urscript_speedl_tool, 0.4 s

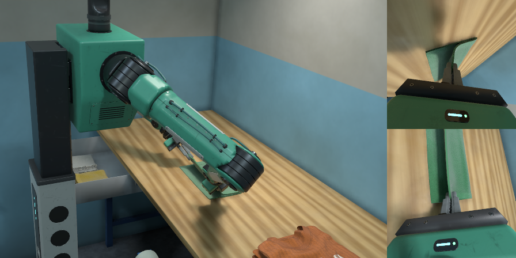R 151 846 1519, 15 70 69, 73 -55 40, 3. L 37 840 1763, 66 68 -32, 75 -55 38, 3. Base. Camera 1696, 2 37 93, 100 -6 0

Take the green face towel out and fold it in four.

speedl(in_tool([-0.001, -0.008, 0.002, -0.01, 0.00, 0.00]), a=5) # right
rq_move(252) # right
speedl(in_tool([0.001, -0.005, 0.001, -0.02, 0.00, 0.01]), a=5) # left
rq_move(255) # left
set_base([0.000, 0.000, 0.000])
